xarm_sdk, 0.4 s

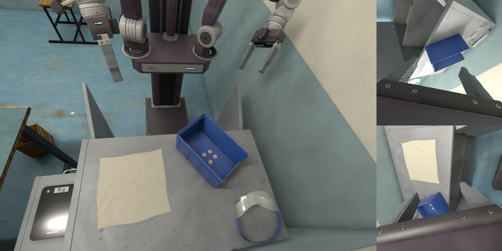R 455 -221 1183, 45 16 -88, -85 -22 -47, 95. L 377 281 1144, 61 -46 -64, 79 31 53, 95. Camera 870 -110 1570, -48 19 -86, 14 98 14
right.set_servo_cartesian([454.9, -220.5, 1183.3, -151.6, 2.4, -74.6])
right.set_gripper_position(731)
left.set_servo_cartesian([377.3, 280.6, 1144.1, 140.4, 33.5, 86.7])
left.set_gripper_position(732)

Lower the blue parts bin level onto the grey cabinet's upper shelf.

right.set_servo_cartesian([486.8, -187.8, 1167.6, -151.6, -4.2, -57.6])
right.set_gripper_position(653)
left.set_servo_cartesian([404.6, 255.4, 1134.8, 145.4, 22.2, 81.1])
left.set_gripper_position(655)
